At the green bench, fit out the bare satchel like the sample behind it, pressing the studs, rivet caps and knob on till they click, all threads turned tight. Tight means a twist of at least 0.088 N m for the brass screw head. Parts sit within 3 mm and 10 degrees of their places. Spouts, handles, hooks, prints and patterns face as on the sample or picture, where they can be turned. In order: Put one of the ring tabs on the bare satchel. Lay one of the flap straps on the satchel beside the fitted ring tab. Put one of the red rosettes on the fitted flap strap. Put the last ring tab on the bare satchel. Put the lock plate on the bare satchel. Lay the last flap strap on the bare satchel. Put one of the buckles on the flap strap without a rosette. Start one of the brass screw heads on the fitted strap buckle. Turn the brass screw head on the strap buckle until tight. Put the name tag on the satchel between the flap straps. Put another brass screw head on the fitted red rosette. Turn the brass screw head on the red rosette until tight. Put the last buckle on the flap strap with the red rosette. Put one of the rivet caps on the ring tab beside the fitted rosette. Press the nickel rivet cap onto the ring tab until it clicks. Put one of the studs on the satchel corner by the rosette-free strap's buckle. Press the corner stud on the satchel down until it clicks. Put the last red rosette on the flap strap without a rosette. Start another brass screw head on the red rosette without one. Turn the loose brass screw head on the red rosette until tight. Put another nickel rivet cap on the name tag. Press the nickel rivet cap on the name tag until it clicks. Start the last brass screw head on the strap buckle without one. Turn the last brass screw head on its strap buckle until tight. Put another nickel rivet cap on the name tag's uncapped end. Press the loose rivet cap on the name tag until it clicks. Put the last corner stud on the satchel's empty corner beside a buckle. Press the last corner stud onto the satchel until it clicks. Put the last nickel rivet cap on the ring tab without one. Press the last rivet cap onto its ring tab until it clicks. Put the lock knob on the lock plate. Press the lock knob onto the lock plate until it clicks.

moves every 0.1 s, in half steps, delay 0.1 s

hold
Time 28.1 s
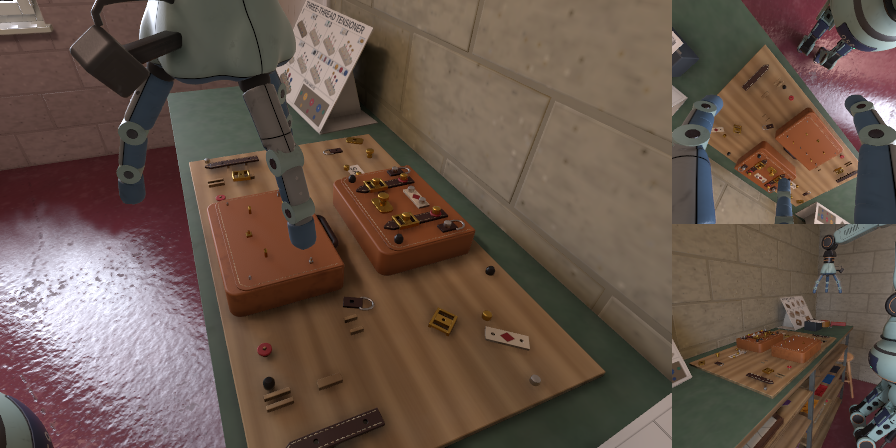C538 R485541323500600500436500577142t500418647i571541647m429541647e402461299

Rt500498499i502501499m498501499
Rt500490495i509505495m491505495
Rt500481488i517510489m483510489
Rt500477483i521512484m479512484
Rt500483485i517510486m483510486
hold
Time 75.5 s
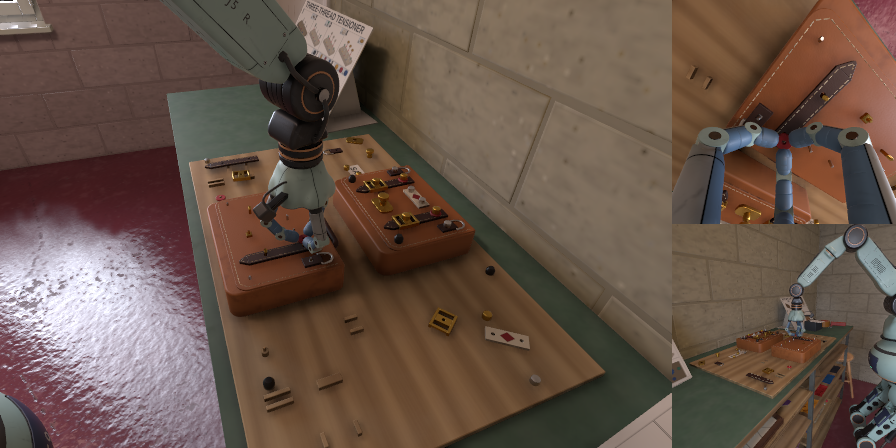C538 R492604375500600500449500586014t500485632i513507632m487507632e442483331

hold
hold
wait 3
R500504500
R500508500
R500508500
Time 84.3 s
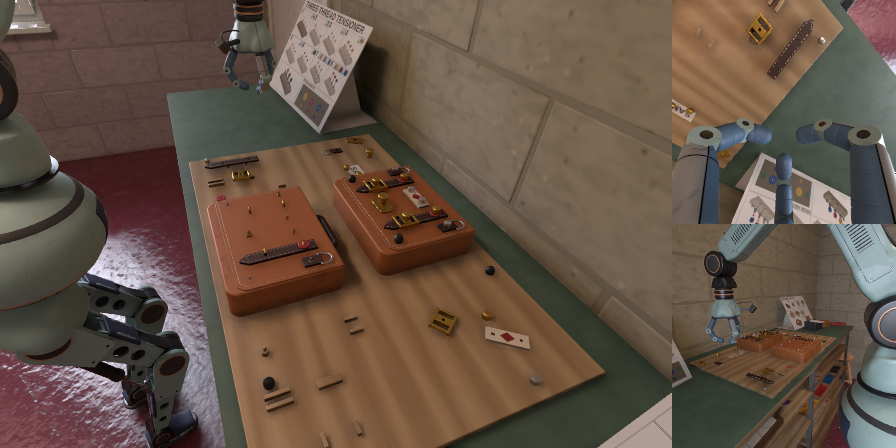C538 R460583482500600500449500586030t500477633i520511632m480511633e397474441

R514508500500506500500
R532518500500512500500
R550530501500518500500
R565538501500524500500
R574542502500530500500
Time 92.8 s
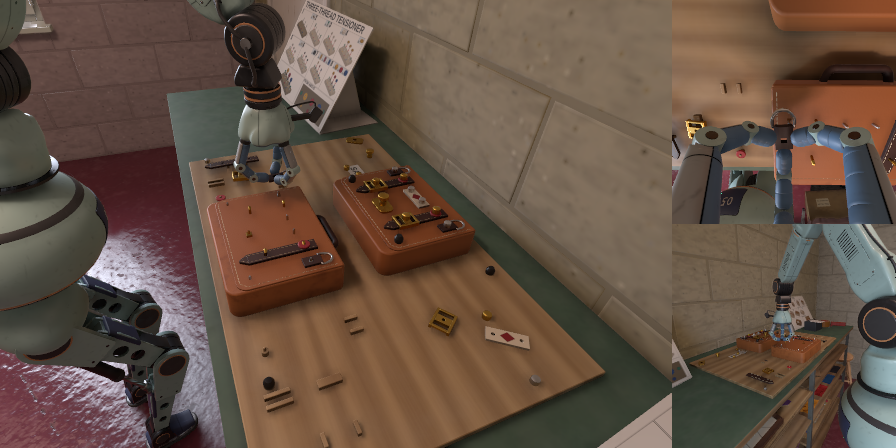C538 R476599411502600501484501401016t500482632i515509633m488507632e411477418

hold
R501506498
R503514495
R503518495
R503518495
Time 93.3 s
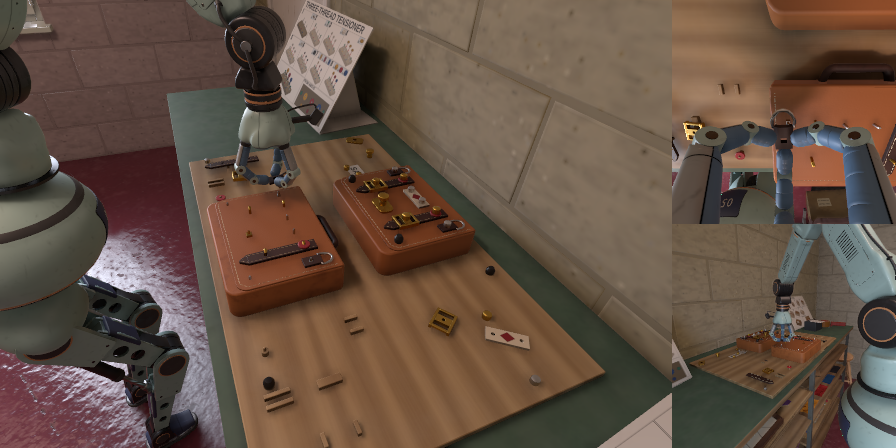C538 R476600411502600501484501401016t500482632i514509633m488508632e412477418

R503516495498500499500
R505514496
R503510499
R500504500
Ri494495495m502498499
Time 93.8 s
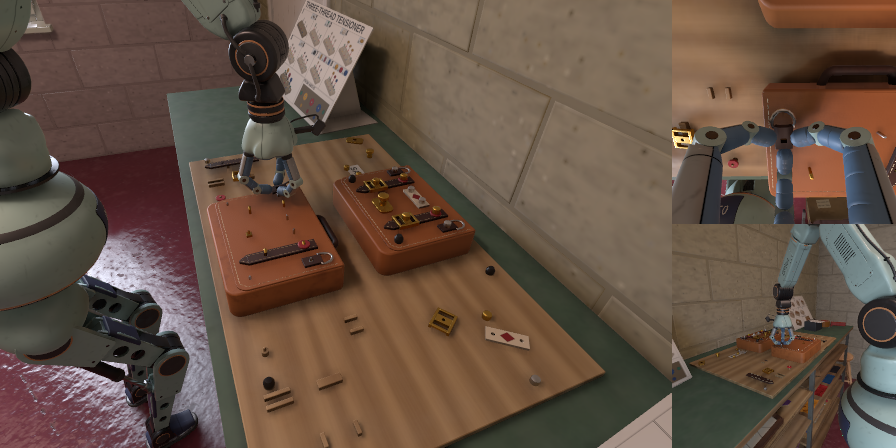C538 R477604410502600500484500401016t500482632i514509633m488508632e414479418

hold
hold
R502504501
R502506501
R502508501t500505497i497496498
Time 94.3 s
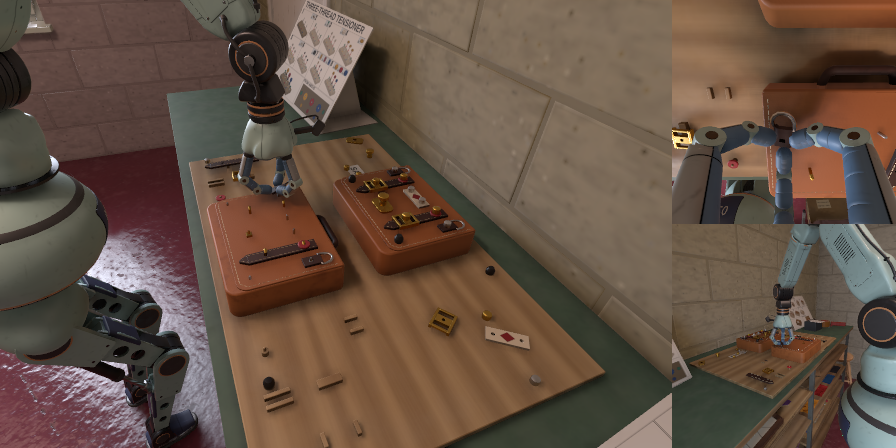C538 R477605410502600500484500401015t500482633i513508631m488507632e415479418

R500510500
R500510500
R500510500
R500510500
R500500500
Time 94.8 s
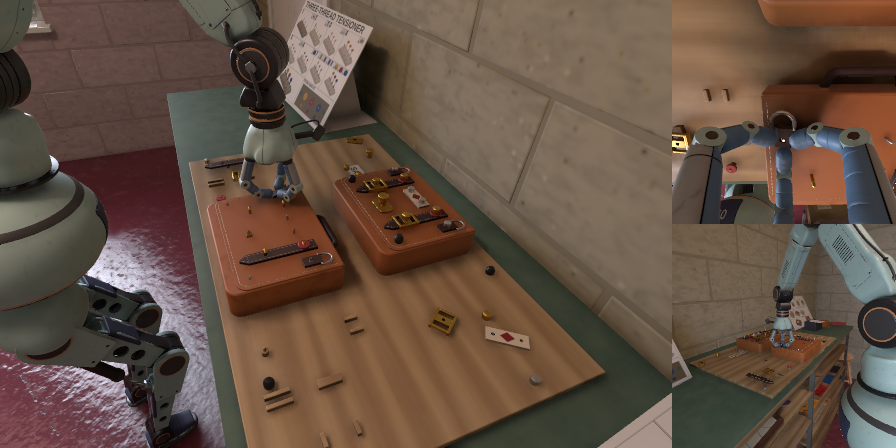C538 R477607410502600500484500401015t500482632i513508631m488507632e416480418

hold
hold
hold
Rt500505496i497496498m502498498
hold
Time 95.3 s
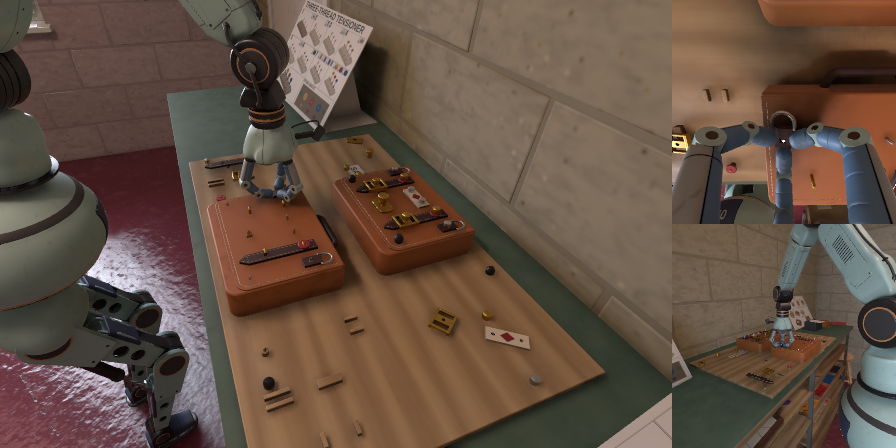C538 R477607410502600500484500401015t500482632i513508631m488507632e416480418

Rt500504497i498497499
R500498500t500502499i499499499m501499499
Rt500499500i501500500m499501500
Rt500497500i503501500m497502500
Rt500495500i504502500m495503500
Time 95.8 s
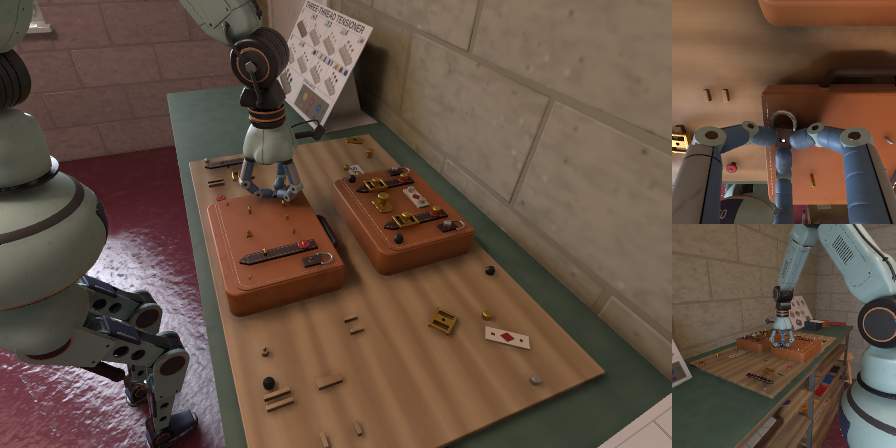C538 R477607410502600500484500401016t500482633i513509631m488507632e416480418

hold
Rt500498500m495503501
Ri502501501
hold
Rt500501500
